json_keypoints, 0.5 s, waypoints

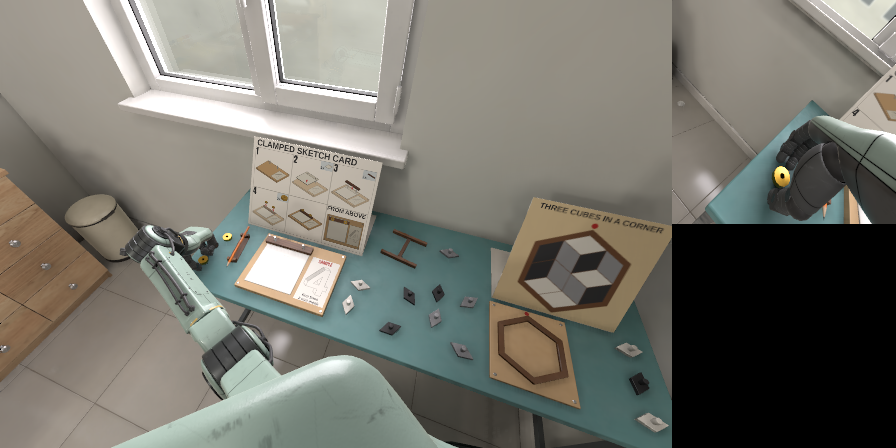R -139 706 769, 0 0 -100, 49 87 0, 40, tips 19 26 149, 31 86 150, 8 85 150, -13 49 80. Base. Head 68 48. Camera 59 73 1500, 25 62 -74, 93 -37 0
{"arm": {"points": [-138.8, 705.9, 888.8, -153.4, 679.6, 768.8, -123.9, 731.8, 768.7], "thumb": [19.1, 26.3, 148.5], "index": [30.8, 85.6, 149.8], "middle": [7.9, 85.2, 149.9], "ring": [-13.3, 48.6, 80.0]}, "base": [0.0, 0.0, 0.000], "head": [1.188, 0.838]}

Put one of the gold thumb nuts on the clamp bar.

{"arm": {"points": [-138.8, 706.0, 887.9, -149.3, 686.9, 767.9, -128.0, 724.6, 767.9], "thumb": [19.1, 34.0, 148.6], "index": [30.8, 75.6, 149.8], "middle": [7.9, 75.4, 149.9], "ring": [-13.3, 48.7, 80.0]}, "base": [0.0, 0.0, 0.001]}
